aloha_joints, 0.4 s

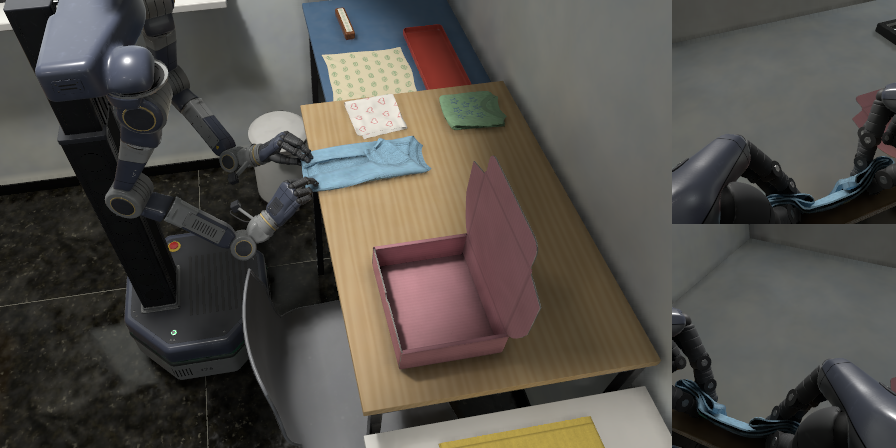R joints 8 -17 11 75 142 -72 -134, 417 -173 871, 86 47 -19, 22 0 98, 0, tips 15 35 125, 24 48 125, 7 50 127, -10 41 57, -22 41 51. L joints -73 -5 18 67 -147 -61 157, 417 -80 870, 86 -47 -20, -22 0 -97, 0, tips 14 -38 125, 24 -51 125, 6 -51 127, -10 -41 59, -21 -40 54. Torso joints 602. Base. Camera 318 -1222 1996, 10 62 -78, 99 -17 -1
[-1.267, -0.092, 0.306, 1.161, -2.568, -1.066, 2.732, 0.00, 0.014, -0.038, 0.125, 0.024, -0.051, 0.125, 0.006, -0.051, 0.127, -0.010, -0.041, 0.059, -0.021, -0.040, 0.054, 0.137, -0.305, 0.198, 1.310, 2.470, -1.261, -2.339, 0.00, 0.015, 0.035, 0.125, 0.024, 0.048, 0.125, 0.007, 0.050, 0.127, -0.010, 0.041, 0.057, -0.022, 0.041, 0.051, 0.602, 0.000, 0.000, 0.000]

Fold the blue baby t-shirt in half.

[-1.203, -0.126, 0.311, 1.438, -2.329, -0.707, 2.562, 0.00, 0.021, -0.082, 0.100, 0.018, -0.031, 0.115, 0.004, -0.028, 0.112, -0.010, -0.042, 0.056, -0.021, -0.041, 0.051, 0.033, -0.342, 0.245, 1.585, 2.319, -0.902, -2.054, 0.00, 0.022, 0.082, 0.098, 0.016, 0.027, 0.114, 0.003, 0.027, 0.111, -0.011, 0.042, 0.056, -0.021, 0.041, 0.051, 0.602, 0.000, 0.000, 0.000]
